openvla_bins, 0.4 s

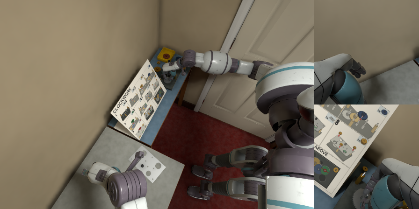R 77 -195 1290, -3 50 87, -93 -32 15, 2, tips 22 41 153, 25 71 155, 9 55 79. L -189 283 694, -2 48 88, 96 25 -12, 119, tips 21 14 152, 30 -130 154, 6 -130 154. Base. Camera 1897, 2 -48 -88

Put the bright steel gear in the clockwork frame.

128 133 137 128 128 128 0 128 128 128 128 128 128 128 128 128 128 128 128 128 128 128 255 128 128 128 128 128 128 128 128 128 128 128 128
